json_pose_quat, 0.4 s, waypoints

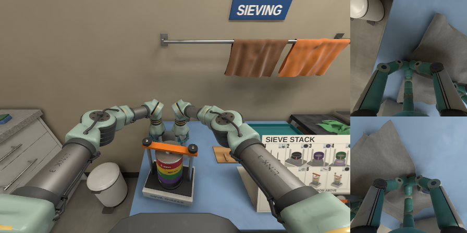R 638 -30 811, 0 -2 -100, -88 -47 0, 2, tips 0 -10 142, 7 2 142, -9 4 142. L 643 103 811, 1 1 -100, 85 -53 0, 0, tips 0 9 142, 5 -3 141, -7 -5 142. Base. Head 0 36. Camera 114 0 1385, 81 0 -59, 0 -100 0
{"right": {"position": [0.638, -0.030, 0.811], "rotation": [0.006, 0.857, -0.515, 0.006], "gripper": 0.002, "thumb": [0.000, -0.010, 0.142], "index": [0.007, 0.002, 0.142], "middle": [-0.009, 0.004, 0.142]}, "left": {"position": [0.643, 0.103, 0.811], "rotation": [0.003, -0.876, -0.483, -0.006], "gripper": 0.000, "thumb": [0.000, 0.009, 0.142], "index": [0.005, -0.003, 0.141], "middle": [-0.007, -0.005, 0.142]}, "base": [0.000, 0.000, 0.000], "head": [0.001, 0.627]}

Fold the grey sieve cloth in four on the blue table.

{"right": {"position": [0.636, -0.026, 0.807], "rotation": [0.004, 0.858, -0.514, 0.003], "gripper": 0.000, "thumb": [0.000, -0.004, 0.140], "index": [-0.003, -0.002, 0.136], "middle": [0.002, -0.001, 0.137]}, "left": {"position": [0.642, 0.099, 0.807], "rotation": [0.005, -0.876, -0.482, -0.004], "thumb": [0.000, 0.002, 0.139], "index": [-0.003, 0.002, 0.136], "middle": [0.003, 0.003, 0.136]}, "head": [0.001, 0.625]}
